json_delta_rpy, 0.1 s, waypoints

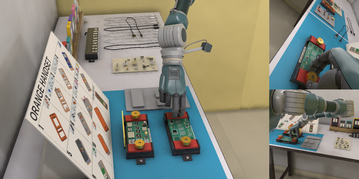R 445 -18 44, 0 0 -100, 13 99 0, 16, tips 14 31 124, 25 62 125, 6 62 125, -10 41 57, -22 41 52. Base. Camera 631 741 616, -7 -84 -54, -100 9 -2

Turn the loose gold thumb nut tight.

{"arm": {"position": {"x": -0.2, "y": 1.0, "z": 0.8}, "rotation": {"roll": 0.2, "pitch": 0.0, "yaw": -9.6}, "grip": 0.01, "thumb": {"thumb_x": 4.2, "thumb_y": 21.8, "thumb_z": -7.6}, "index": {"index_x": -2.9, "index_y": -11.4, "index_z": -3.8}, "middle": {"middle_x": -0.5, "middle_y": -12.4, "middle_z": -5.8}, "ring": {"ring_x": 0.4, "ring_y": -0.3, "ring_z": 0.0}, "little": {"little_x": 0.6, "little_y": -0.5, "little_z": 0.4}}, "base": {"forward": 0.0, "left": 0.1, "turn_left": 0.0}}
